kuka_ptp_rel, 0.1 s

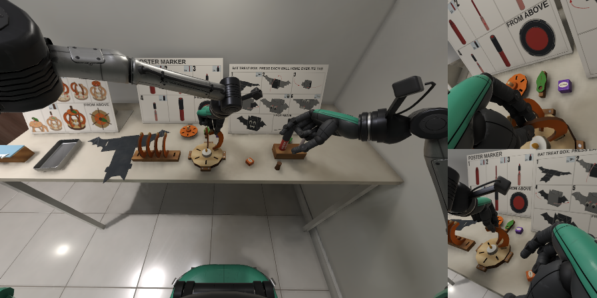R joints 10 41 13 129 83 -76 36, 422 -173 219, -12 75 -65, 99 17 1, 34, tips 15 13 124, 15 81 125, 7 43 74, -10 40 66, -22 39 59. L joints 117 12 -120 89 72 -78 109, 571 35 124, 1 6 -100, -86 -50 -4, 0, tips 16 -38 123, 25 -52 124, 9 -52 125, -10 -41 58, -20 -38 54. Torso joints 237. Base. Head 0 40. Camera 142 0 487, 68 0 -74, 0 -100 0

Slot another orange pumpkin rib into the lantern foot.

R: PTP_REL {A1 -0.12, A2 -0.05, A3 0.01, A4 -0.03, A5 -0.02, A6 0.03, A7 -0.11}
R: GRIP(34.1)
L: PTP_REL {A1 -1.25, A2 0.30, A3 0.78, A4 -0.22, A5 -1.19, A6 -0.49, A7 -0.10}
